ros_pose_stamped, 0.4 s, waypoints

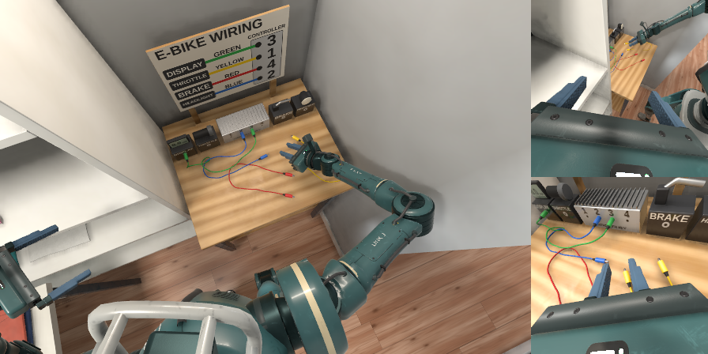R 511 -387 895, 71 39 -58, 49 -87 0, 32. L 336 212 1252, 34 -75 -56, -94 -33 -13, 110. Base. Camera 159 -172 1836, 29 -10 -95, -37 -93 -1
right_pose: {position: {x: 0.5110, y: -0.3872, z: 0.8950}, orientation: {x: -0.861, y: -0.224, z: -0.442, w: 0.114}}
right_gripper: {position: 0.0316}
left_pose: {position: {x: 0.3358, y: 0.2122, z: 1.2518}, orientation: {x: 0.704, y: -0.535, z: 0.411, w: 0.222}}
left_gripper: {position: 0.1100}
base: {forward: 0.0000, left: 0.0000, turn_left: 0.000}

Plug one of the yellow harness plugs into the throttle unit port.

right_pose: {position: {x: 0.4999, y: -0.4011, z: 0.8746}, orientation: {x: -0.848, y: -0.249, z: -0.448, w: 0.132}}
left_pose: {position: {x: 0.3360, y: 0.2123, z: 1.2517}, orientation: {x: 0.704, y: -0.535, z: 0.411, w: 0.222}}
